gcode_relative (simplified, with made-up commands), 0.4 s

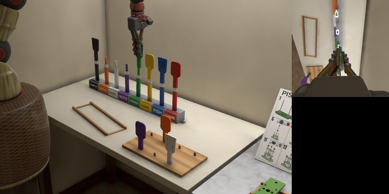R 677 -165 286, 3 -1 -100, 100 0 3, 3. Base. Camera -670 -1440 889, 67 61 -42, 67 -74 0

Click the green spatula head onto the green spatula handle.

G91 G1 X2.5 Y-0.5 Z10.6 A0.0 B0.0 C0.0 S0.0
